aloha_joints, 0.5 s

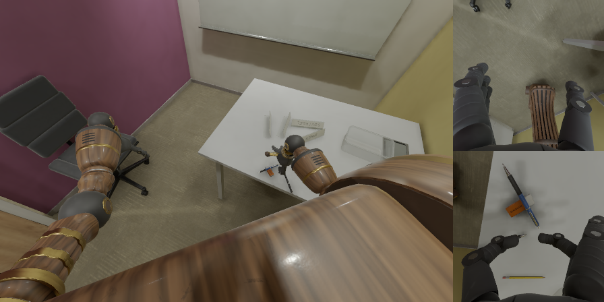R joints 2 28 86 25 -77 19, 497 -450 71, 19 -7 -98, 91 -35 20, 29, tips 0 -24 128, 23 99 132, 0 23 131, -23 99 132. L joints 48 0 43 0 -91 90, 698 238 178, 0 0 -100, 0 -100 0, 126, tips 0 76 145, 23 -74 147, 0 -74 147, -23 -74 147. Torso joints 890. Camera 119 -25 856, 56 -20 -80, -34 -94 0
[0.836, 0.002, 0.755, 0.001, -1.591, 1.572, 1.00, 0.000, 0.076, 0.145, 0.023, -0.074, 0.147, 0.000, -0.074, 0.147, -0.023, -0.074, 0.147, 0.035, 0.493, 1.493, 0.428, -1.343, 0.337, 0.23, 0.000, -0.024, 0.128, 0.023, 0.099, 0.132, 0.000, 0.023, 0.131, -0.023, 0.099, 0.132, 0.890]

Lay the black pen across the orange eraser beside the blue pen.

[0.835, 0.001, 0.755, 0.000, -1.591, 1.572, 1.00, 0.000, 0.076, 0.145, 0.023, -0.074, 0.147, 0.000, -0.074, 0.147, -0.023, -0.074, 0.147, 0.039, 0.505, 1.517, 0.408, -1.454, 0.723, 0.23, 0.000, -0.024, 0.130, 0.023, 0.102, 0.129, 0.000, 0.023, 0.131, -0.023, 0.103, 0.129, 0.890]
